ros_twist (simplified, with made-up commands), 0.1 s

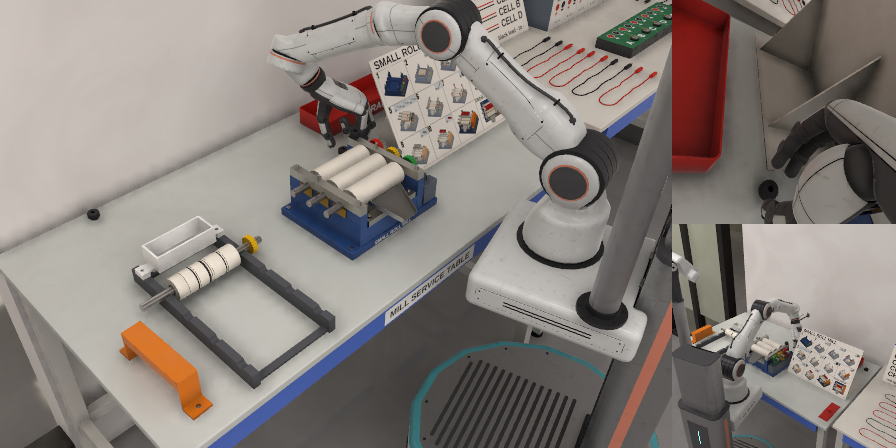R 658 -159 848, 0 0 -100, -70 -71 0, 40, tips 21 36 177, 34 97 178, 9 97 178, -14 57 94, -30 56 85. Base. Camera -81 1126 1762, 40 -67 -63, -86 -51 0

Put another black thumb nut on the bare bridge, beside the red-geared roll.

twist: {linear: {x: 0.000, y: -0.002, z: -0.067}, angular: {x: 0.00, y: 0.00, z: 0.00}}
gripper: {position: 0.030}
thumb: {thumb_x: 0.000, thumb_y: 0.010, thumb_z: 0.000}
index: {index_x: 0.000, index_y: -0.012, index_z: 0.000}
middle: {middle_x: 0.000, middle_y: -0.012, middle_z: 0.000}
ring: {ring_x: 0.000, ring_y: 0.000, ring_z: 0.000}
little: {little_x: 0.000, little_y: 0.000, little_z: 0.000}
cmd_vel: {linear: {x: 0.000, y: 0.000}, angular: {z: 0.00}}
